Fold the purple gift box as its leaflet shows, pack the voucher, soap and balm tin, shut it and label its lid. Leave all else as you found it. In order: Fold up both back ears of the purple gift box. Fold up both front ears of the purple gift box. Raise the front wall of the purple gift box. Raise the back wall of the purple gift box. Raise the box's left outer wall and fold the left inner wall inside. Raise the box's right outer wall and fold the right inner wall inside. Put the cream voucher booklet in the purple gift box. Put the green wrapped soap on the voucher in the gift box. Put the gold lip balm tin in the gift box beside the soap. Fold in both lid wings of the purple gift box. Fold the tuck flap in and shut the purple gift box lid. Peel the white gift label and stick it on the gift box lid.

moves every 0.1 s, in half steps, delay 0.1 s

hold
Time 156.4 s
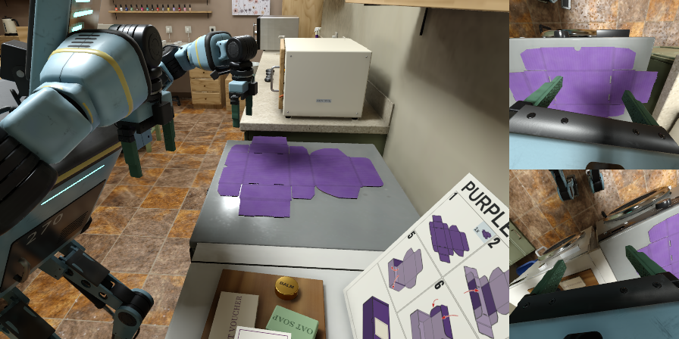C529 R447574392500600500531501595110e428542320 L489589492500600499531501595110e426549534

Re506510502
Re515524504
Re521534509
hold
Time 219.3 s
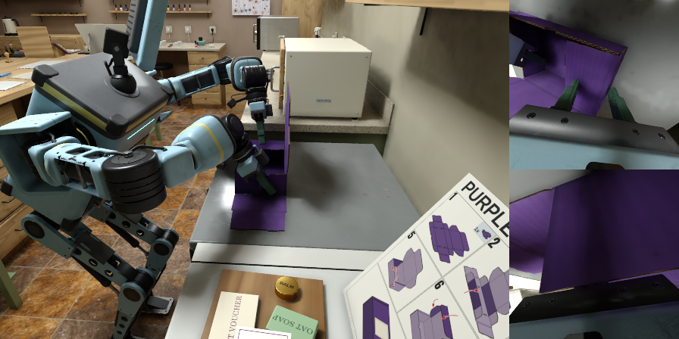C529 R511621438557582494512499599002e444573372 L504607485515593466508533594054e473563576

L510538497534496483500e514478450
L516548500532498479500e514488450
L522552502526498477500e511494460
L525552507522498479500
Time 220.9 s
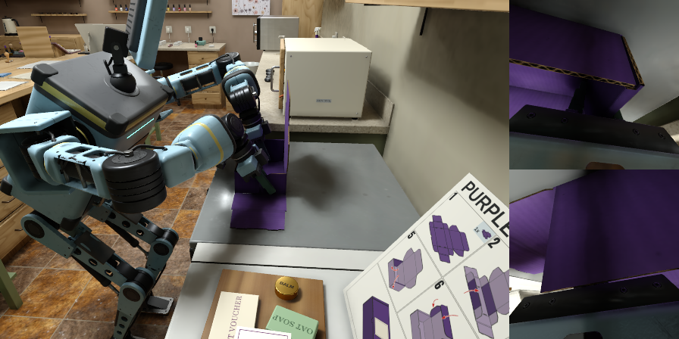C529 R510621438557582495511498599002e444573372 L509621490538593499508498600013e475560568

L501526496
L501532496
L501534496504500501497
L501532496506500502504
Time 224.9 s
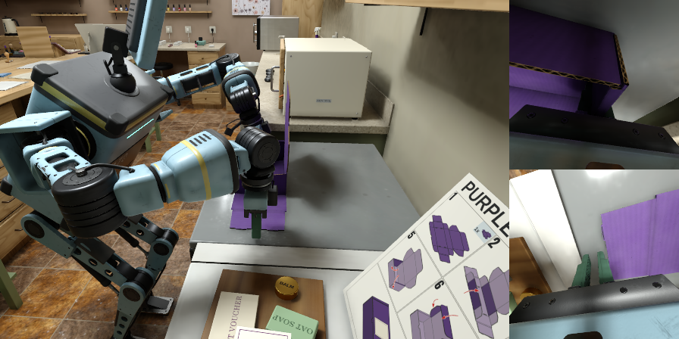C529 R499623394500600498506502600014e431575358 L509622491538592498509499600009e475561568

R504514511
R503508512
R503510512
R503510510
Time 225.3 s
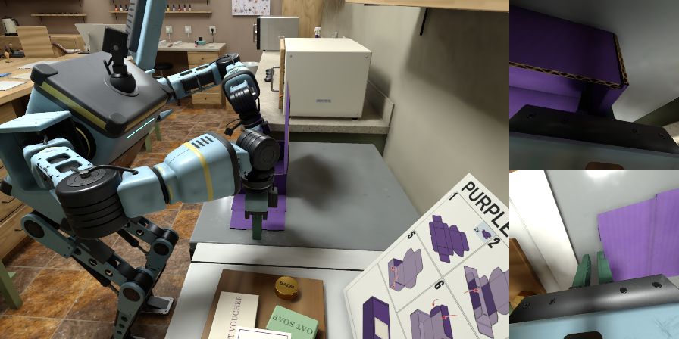C529 R499624395500600497507503600013e432575358 L509622491538592498509499600009e475561568

R503498510
R503482510504500501500e499484502
R503468512508500499500
R504462518514498498500
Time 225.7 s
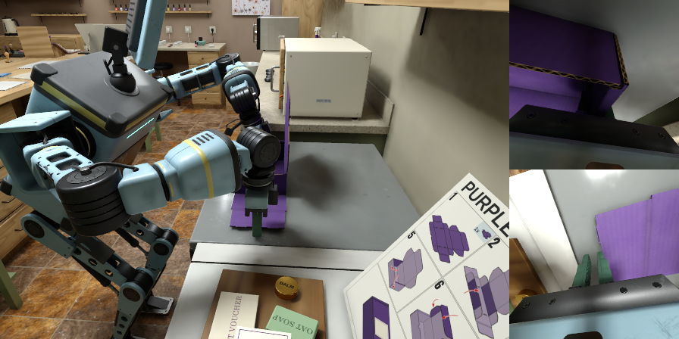C529 R499620396500600499507501600013e432572359 L509622491538592498509499600009e475561568

R504470524521498499500
R505476526527498498500
R504480531530500498500
R504484536531498499500
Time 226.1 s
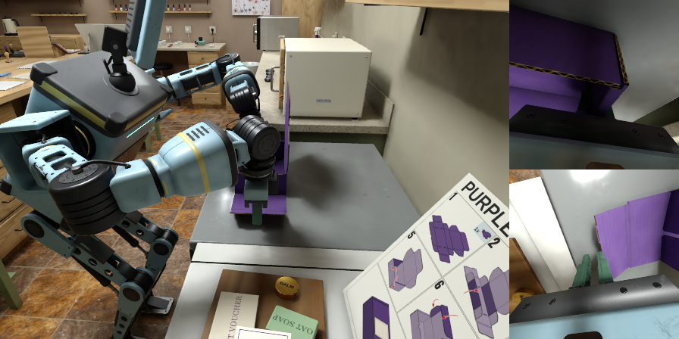C529 R499614400502599516507484598013e430573357 L509622491538592498509499600009e475561568

R505488539528498499500
R504492536526498500500
R506480525521500499500
R505472514516500500500
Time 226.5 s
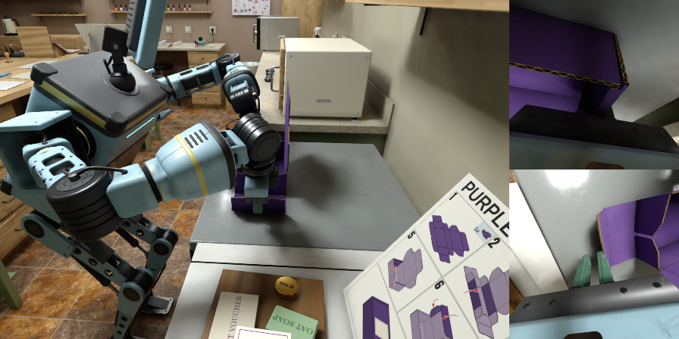C529 R500610407502594534506466594014e430575357 L509622491538592498509499600009e475561568

R504478508508500499500 L502526501
hold
hold
hold
R500488487502500501522
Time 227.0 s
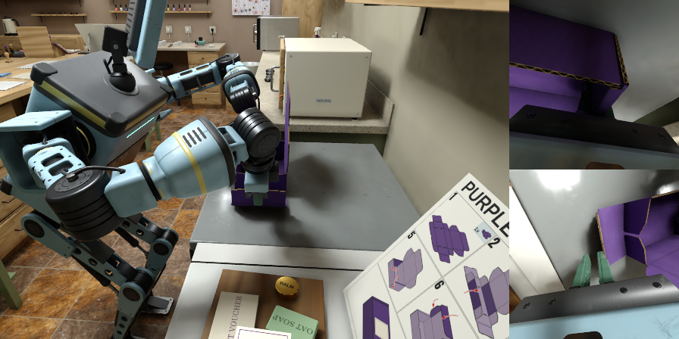C529 R500607408502593537506463593014e430574357 L509622491538592498509499600009e475561568

R498480476
R500502480503500500500
R502534491506500499500
R501562498
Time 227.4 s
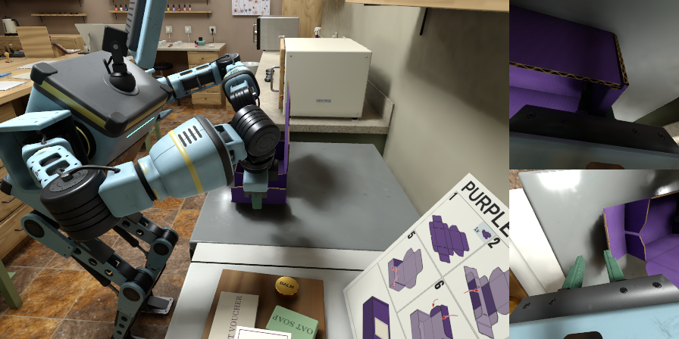C529 R499606404503592539506461592036e428576355 L509622491538592498509499600009e475561568

R503570505504500501500
R505552516504500501500e495518496
R506524522506500499500
R504498524
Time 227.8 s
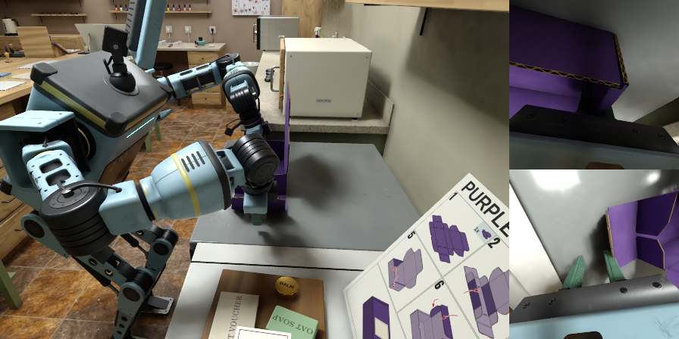C529 R499617406503591542506458590036e427580354 L509622491538592498509499600009e475561568

R504486524504500501500
R505480526
R505480526
R503488515
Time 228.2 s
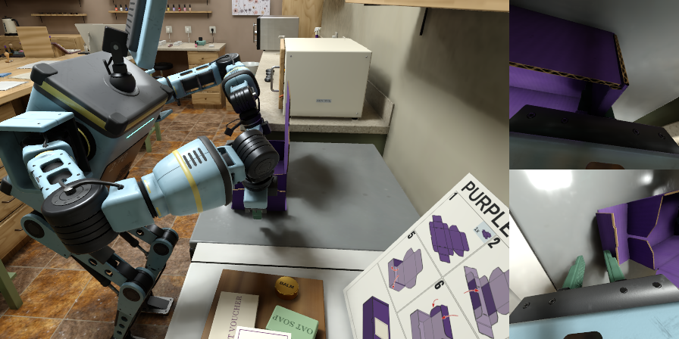C529 R500614411503590544506456589036e429579355 L509622491538592498509499600009e475561568

hold
hold
hold
R501518498500500500484
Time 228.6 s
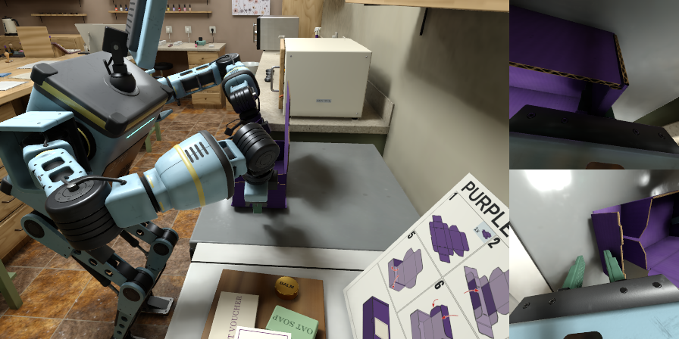C529 R500613412503590544506456589036e429578356 L509622491538592498509499600009e475561568

R501534498497500500500
R500544500
R502538507
R503516510503500500500
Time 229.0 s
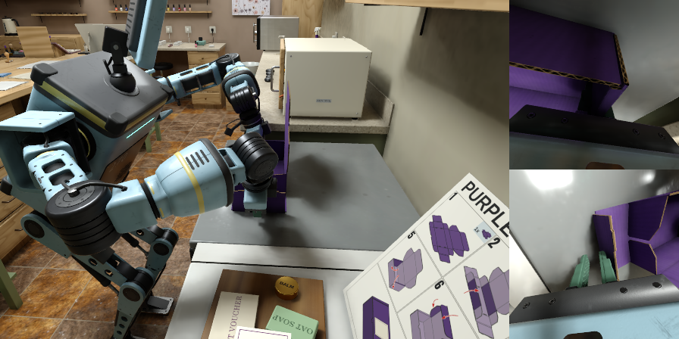C529 R499620412503590543506457590019e428581355 L509622491538592498509499600009e475561568

R505488516504500501500
R504470524504498501500
R505466529506498499500
R503478522
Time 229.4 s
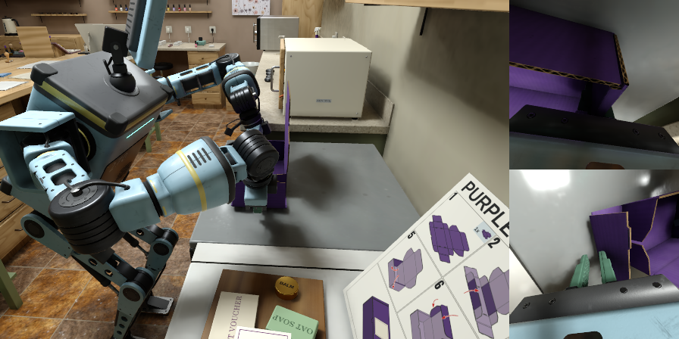C529 R500615415503589546506454589019e429580356 L509622491538592498509499600009e475561568

hold
R502500504
hold
R503498500500500500516
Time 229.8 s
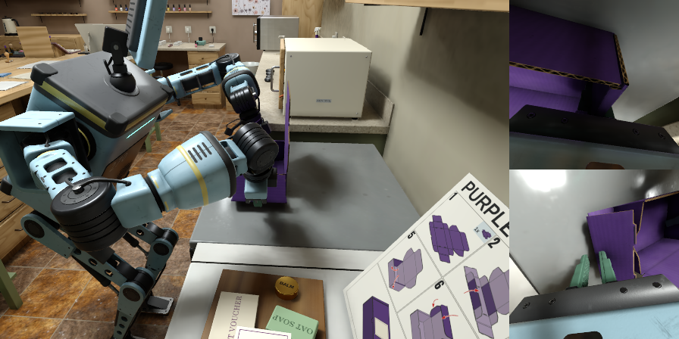C529 R500613417503588547506453588019e430580357 L509622491538592498509499600009e475561568

R501474488499500502500
R500448474496500502500e496470499
R501434473e499462502
R501438476496500499500e498466503 Le504504488
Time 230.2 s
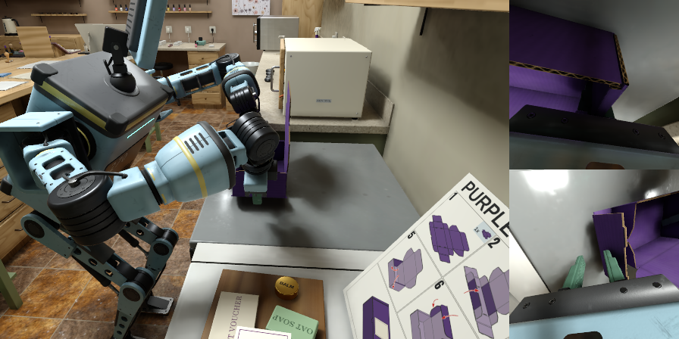C529 R499604413503589545506455589035e430574357 L509622491538592498509499600009e475561568

R501464476
R501496476
R502538478
R503554487
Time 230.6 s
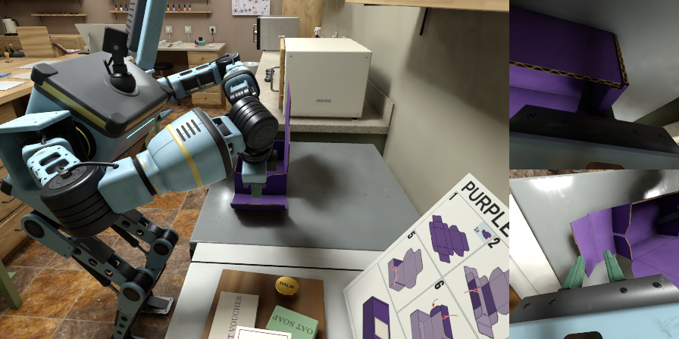C529 R499602408503590544506456590035e428574356 L509622491538592498509499600009e475561568

R504556501
R506546512
R504530524
R504514524
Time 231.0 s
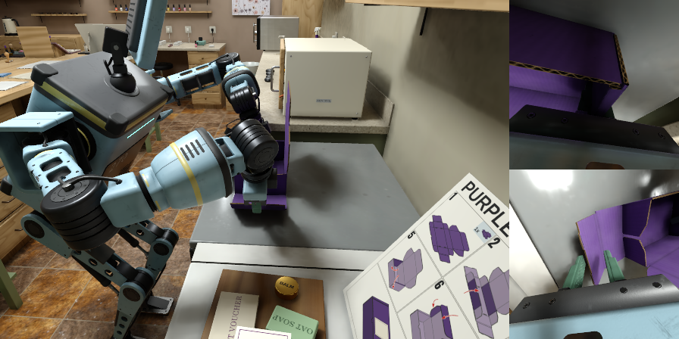C529 R499611410503590544506456590035e428578355 L509622491538592498509499600009e475561568

R503506515
hold
hold
hold
R502500504500500503464
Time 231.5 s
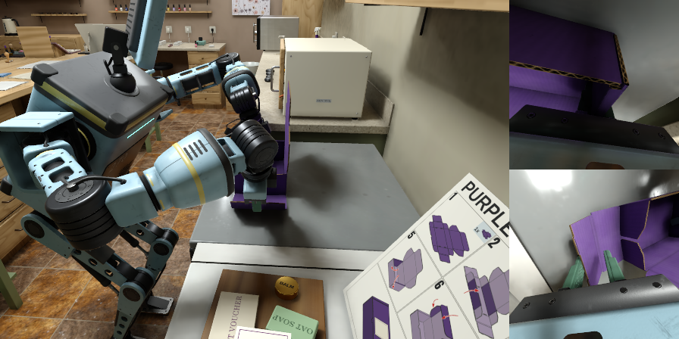C529 R499612412503590543506456590035e429578356 L509622491538592498509499600009e475561568

R501496508
R501496508
R502498504
R503494502497500500500
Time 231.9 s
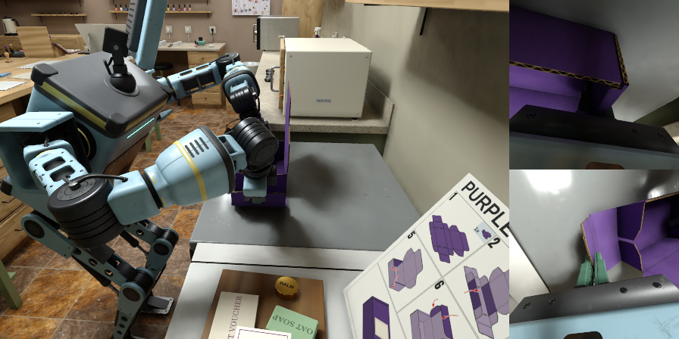C529 R499611414502590544506456590002e430578356 L509622490538592498509499600009e475561568

R505484504492500501500
R504472511484500500500
R504466518479500501500e523456526
R504462524474500500500
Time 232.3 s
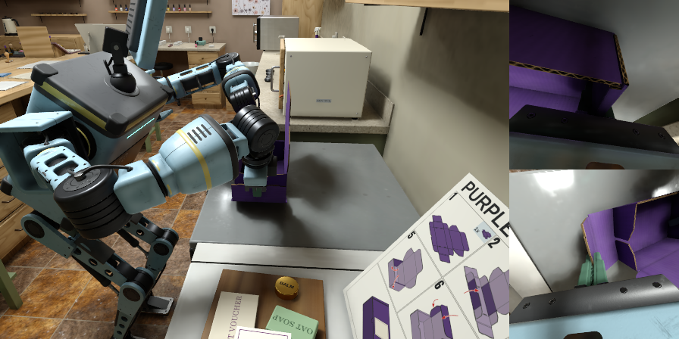C529 R499606417502594534507466594002e433572360 L509622490538592498509499600009e475561568

R504462531473500502500
R506464538470500502500
R505468542470498502500
R507474546470498502500
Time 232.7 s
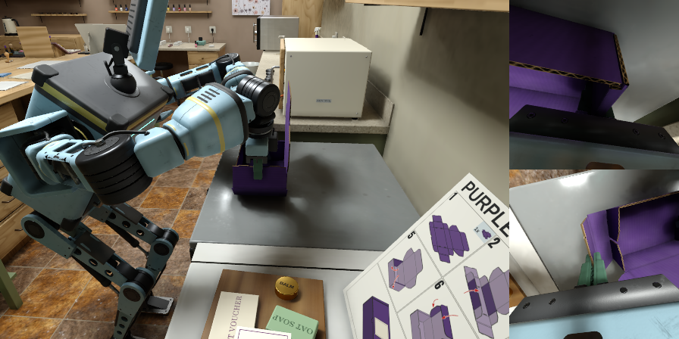C529 R500598424500599512507488599002e441563371 L509622490538592498509499600009e475561568

R506476548470498502500
R506482548473498502500
R504488544476500502500
R504494536480500502500e512468553
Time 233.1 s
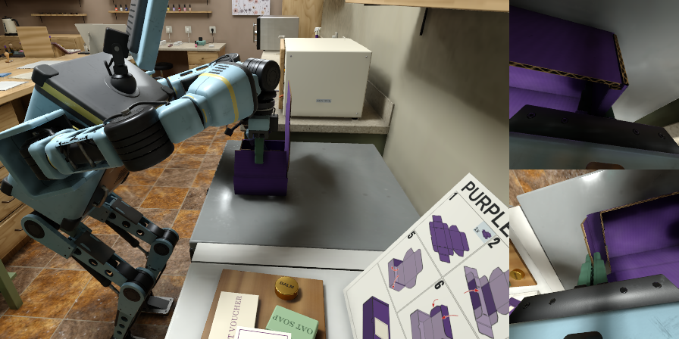C529 R501594434499600491507509599002e447556386 L509622490538592497509499600009e475561568

R503496528486498502500e505466542
R503498515e502478524
L502526501506498502500
R502500501
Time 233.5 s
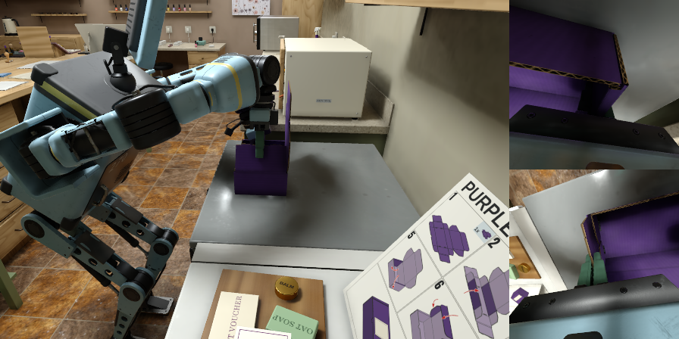C529 R501594438499599484507516598002e448551392 L509622490538592497509499600009e475561568

hold
hold
hold
R502502501500500500540
R502502501500500500540
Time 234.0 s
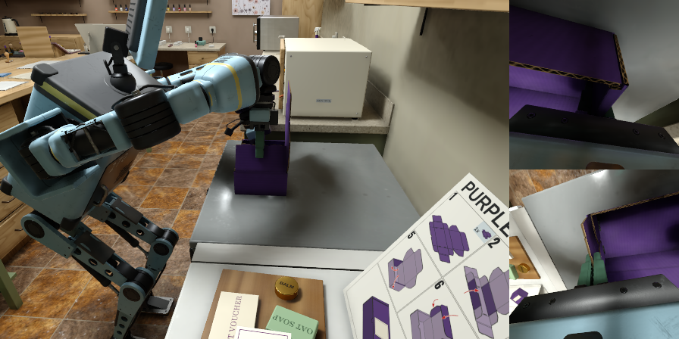C529 R501594438499599484507516598002e448551392 L509622490538592497509500600009e475561568

R503500500502500501540
R503502500502500501538
hold
hold
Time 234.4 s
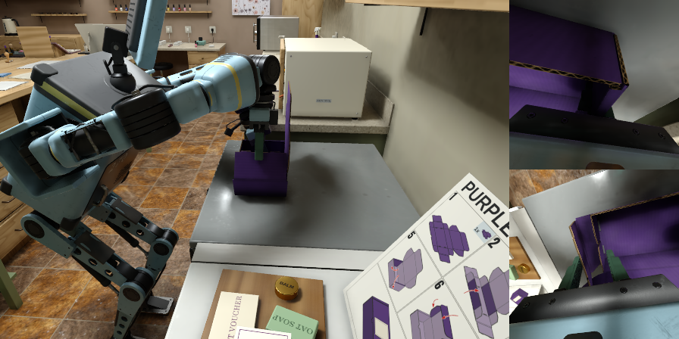C529 R501594438498599485507516599054e448551392 L509622490538592498509499600009e475561568

hold
hold
R504488488506500499500
R502462468514500498500
R498450448521500499500
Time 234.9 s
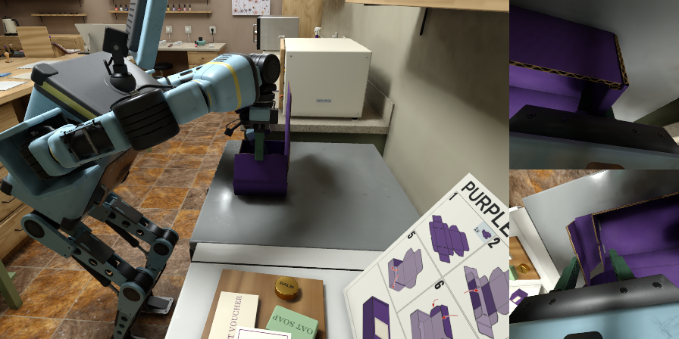C529 R501590435499599489507511599054e446550388 L509622490538592498509499600009e475561568

R497464429521500499500
R497486419518500499500
R498504415516500500500
R497520416514500498500
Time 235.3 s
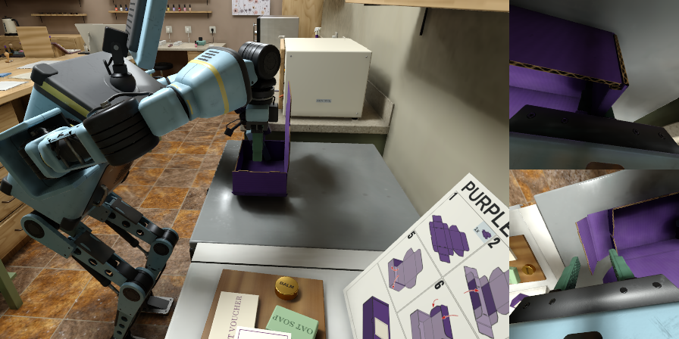C529 R500585421500600502507498600054e441552377 L509622490538592498509499600009e475561568

R498534418513500500500e461526439
R498546422513500500500
R499556430513500500500
R498566450513500500500
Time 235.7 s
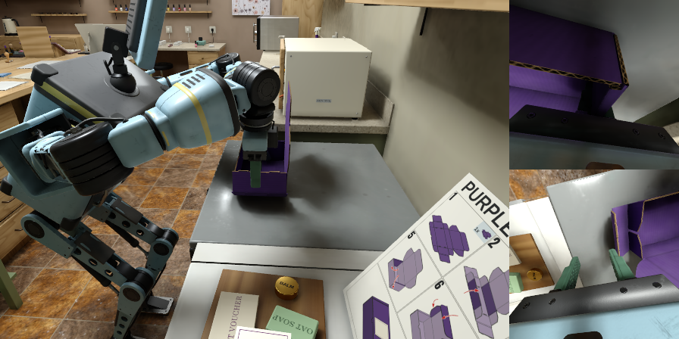C529 R499594402501599514507486599054e431560361 L509622490538592498509499600009e475561568

R500572477513500500500
R503566505514500498500
R505548526518500499500
R506532541524500498500
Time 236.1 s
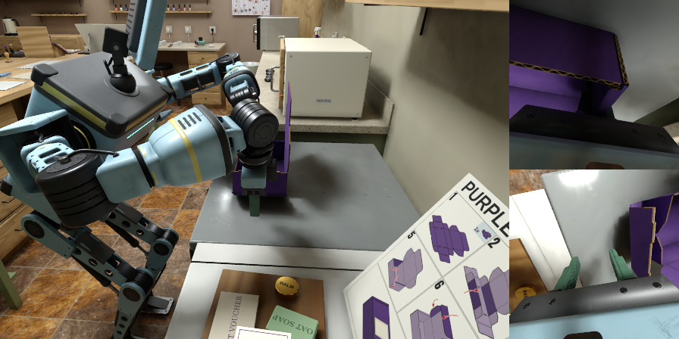C529 R498606401501597523507477597054e428567357 L509622490538592498509499600009e475561568

R506522548530500498500
R507514549530500498500
R506508548526502495500
R506502548522502494500e500510497
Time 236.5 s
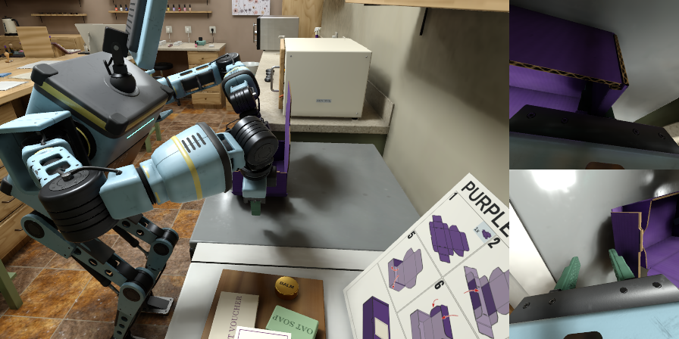C529 R499610411503590543506457590054e428574355 L509622490538592498509499600009e475561568

R507496546514502495500
R507490549509502495500
R506490551508502496500
R506494551508504496500
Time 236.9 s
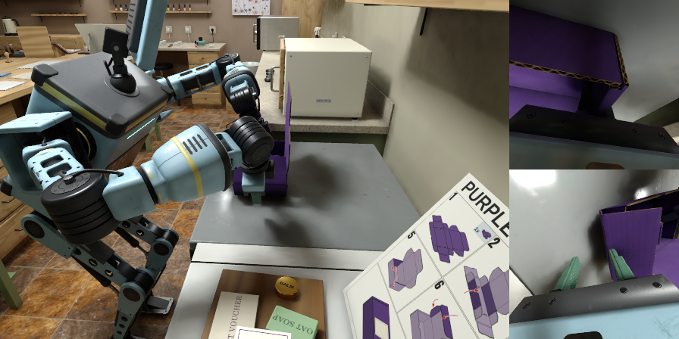C529 R500608422508585553506447584054e429575356 L509622490538592498509499600009e475561568

R506494551505504494500
R507496546502504494500
R507498546501502496500
R507502543498502496500
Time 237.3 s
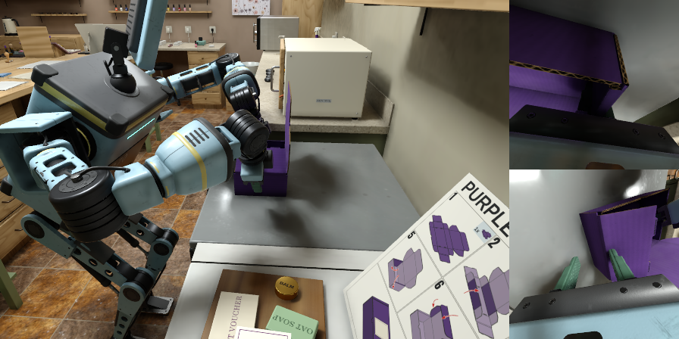C529 R501606433513583555506444583054e431575358 L509622490538592498509499600009e475561568

R507502543495502496500e520484520
R505506542487502497500
R504508536478502498500
R505510526471504498500
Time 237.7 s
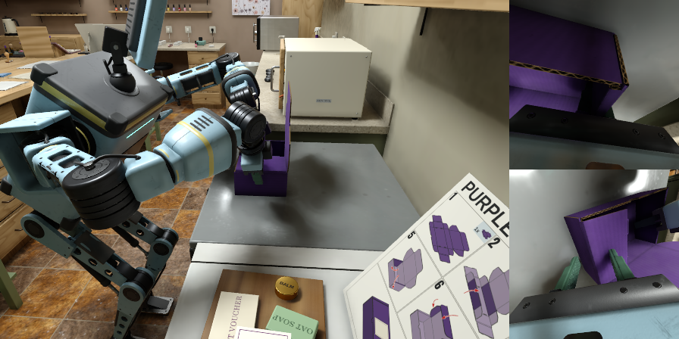C529 R501606441516587547506452587054e436571363 L509622490538592498509499600009e475560568

R506508522468504495500
R505512514467504494500
R506522505466504491500
R510532503464504487500
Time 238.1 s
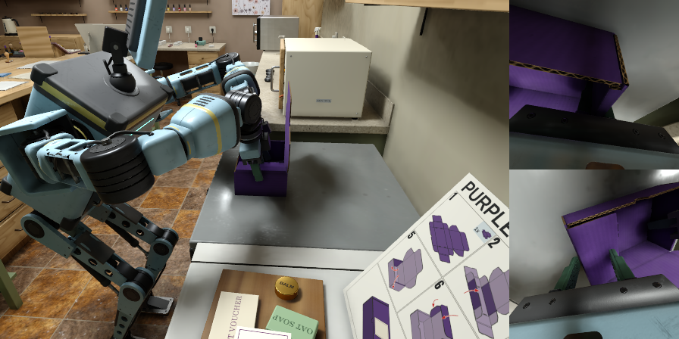C529 R501608443522595524507474596054e441564370 L509622490538592498509499600009e475561568

R513544503465502486500
R517550498470502484500e517486531
R523558493474502482500
R522548492481502485500
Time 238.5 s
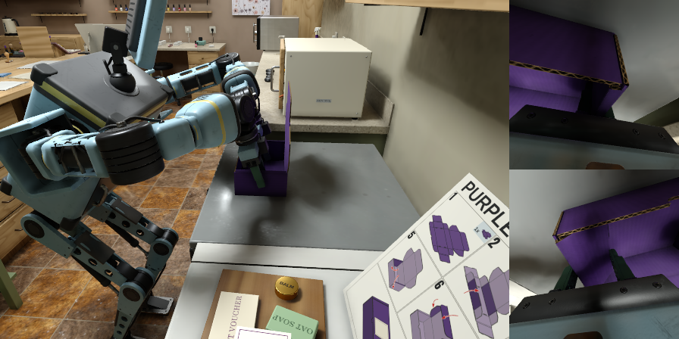C529 R504618443534594501507497600054e444561377 L509622490538592498509499600009e475561568

R514526495
hold
hold
R504500498500500500497
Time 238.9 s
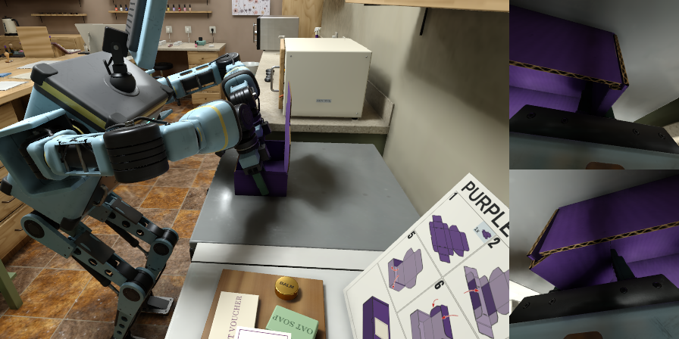C529 R506621443537593498507500600054e445562378 L509622490538592498509499600009e475561568

R504502488497500500490
R503502470493500499490
R503500467493500499490
R503496477497500500463
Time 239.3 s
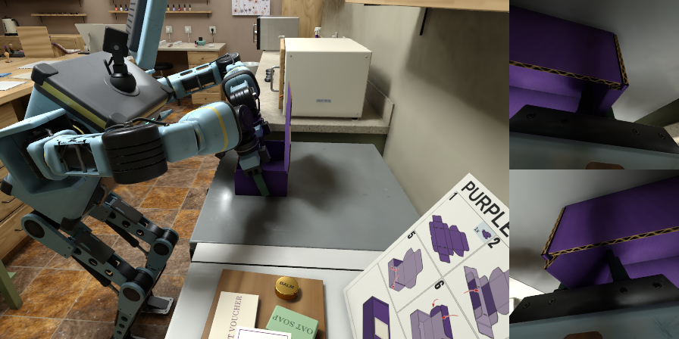C529 R506621440537593495506502600038e445562377 L509622490538592497509499600009e475561567

hold
R504498488
R503506500
R503514502
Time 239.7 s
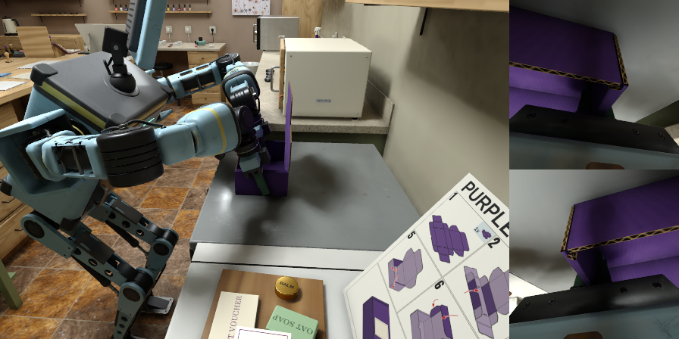C529 R506621437536593496506502600009e443562375 L509622489538592497509500600009e475561568

R503520502
R502524504496502499497
R502528504
hold
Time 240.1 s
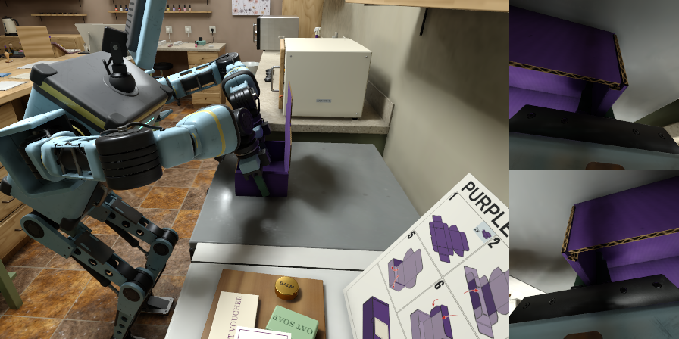C529 R506622437537593497506501600008e443563374 L509622489538592498508499600009e476561567

R502528504
hold
hold
hold
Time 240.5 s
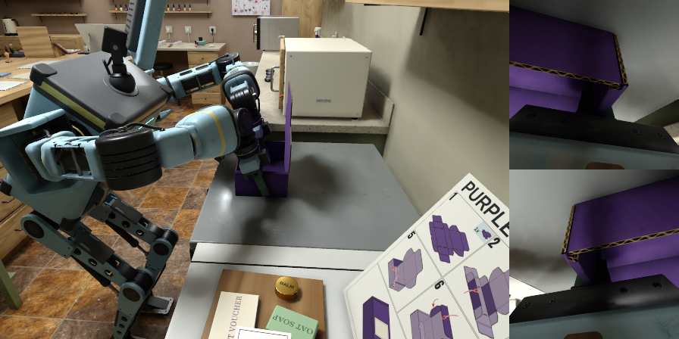C529 R506622437537593497506501600008e443563374 L509622489538592498508499600009e476561567

hold
R502536504
R502540504
R502542504
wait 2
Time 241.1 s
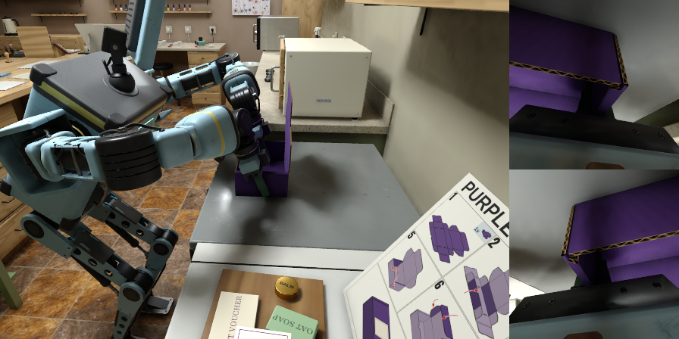C529 R506622437538593497506501600008e443563374 L509622489538592498508499600009e476561567

R502524507498500503500
R501508508500500503500
R501498506496500502500
R502490501489500501500
R502490501489500501500
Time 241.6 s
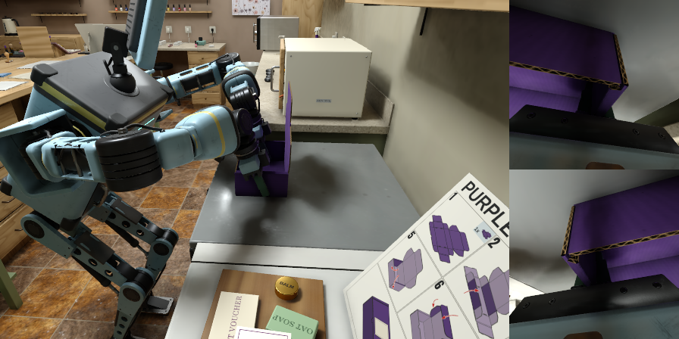C529 R506621437537593496506502600008e443562375 L509622490538592497508499600009e475561568

R503498500490502503500
R502510501494502501500
R502520501497502500500
R503526502499502502500
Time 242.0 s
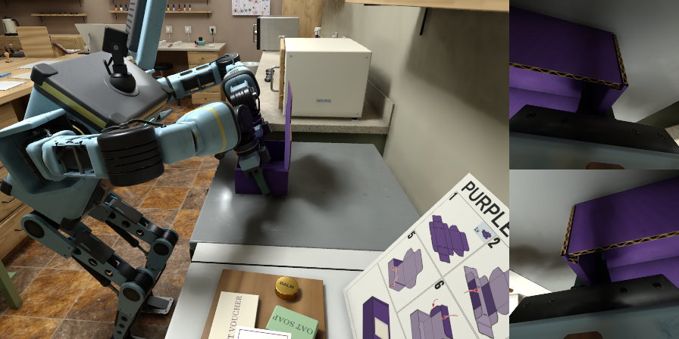C529 R506621437537593495506503600008e443563375 L509622490538592497509500600009e475561568

R502526504
R502524504494502501500
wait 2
R504502501500500500500
hold
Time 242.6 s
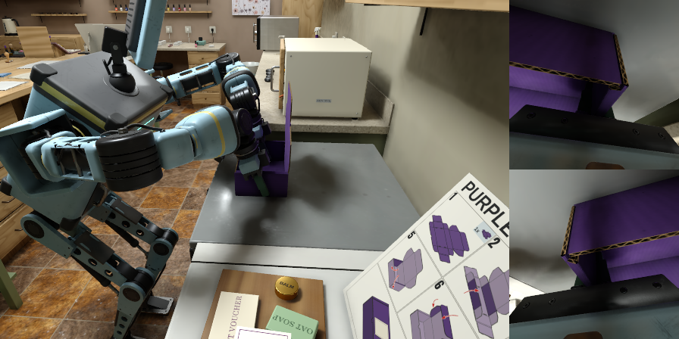C529 R506622437537593497506501600008e443564374 L509622490538592498508499600009e475561567

hold
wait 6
R502508501
R502522501494502501500
R500534503
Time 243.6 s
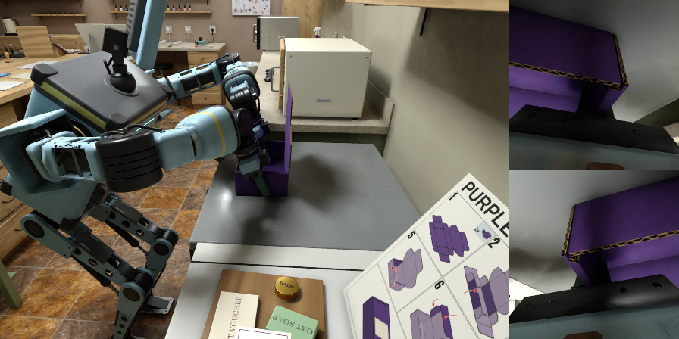C529 R506622437537593497506500600008e443564374 L509622490538592498508499600009e475561567

R500538503493502502500
R500542503
hold
hold
R500540500493502502504
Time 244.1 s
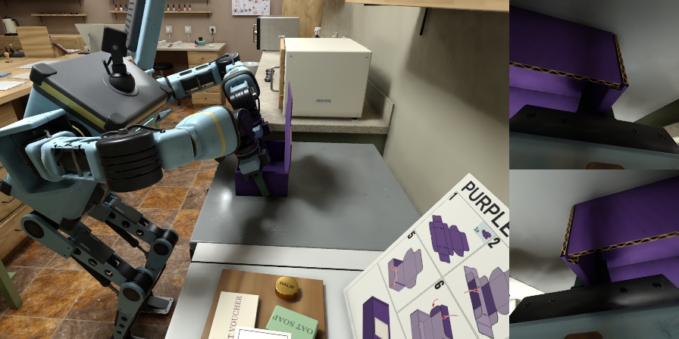C529 R506622437538593497506501600008e443564374 L509622490538592498508499600009e476561567

hold
R501534498
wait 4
R501534498496502502495
hold
